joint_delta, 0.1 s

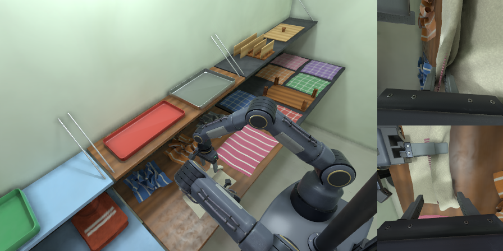R joints -31 64 -24 75 6 59 -76, 515 -36 100, -17 0 -99, 99 1 -17, 72. L joints -6 78 8 116 -162 84 65, 514 63 40, 91 0 -41, -41 0 -91, 17. Torso joints 516. Base. Camera 80 439 1013, 55 -47 -69, -71 -69 -10

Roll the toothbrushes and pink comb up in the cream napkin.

R534553517398508611497500 L500500500500500500500496 B500500500
